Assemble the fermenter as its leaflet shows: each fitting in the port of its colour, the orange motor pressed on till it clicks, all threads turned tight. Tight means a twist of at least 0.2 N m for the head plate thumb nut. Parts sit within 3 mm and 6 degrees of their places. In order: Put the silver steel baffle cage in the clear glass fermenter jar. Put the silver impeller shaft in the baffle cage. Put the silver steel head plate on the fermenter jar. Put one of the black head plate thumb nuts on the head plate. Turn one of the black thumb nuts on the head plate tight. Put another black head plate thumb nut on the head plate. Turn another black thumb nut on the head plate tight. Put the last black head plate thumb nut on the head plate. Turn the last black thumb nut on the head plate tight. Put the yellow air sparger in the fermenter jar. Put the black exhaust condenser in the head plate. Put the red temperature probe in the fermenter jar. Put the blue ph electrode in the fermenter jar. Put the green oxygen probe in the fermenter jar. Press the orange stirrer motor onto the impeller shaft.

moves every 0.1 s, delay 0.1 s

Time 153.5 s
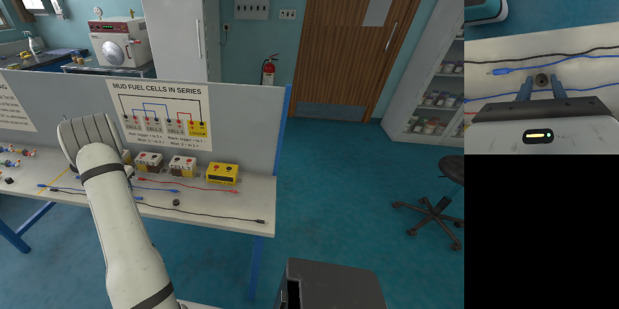C537 R389670406499600501402499519037e431561338 E420537

hold
hold
hold
R500500500500500500477
hold
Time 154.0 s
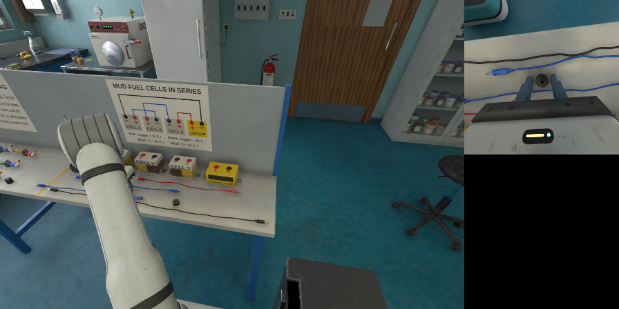C537 R390670406499600501402499519037e431561339 E420537

hold
hold
hold
hold
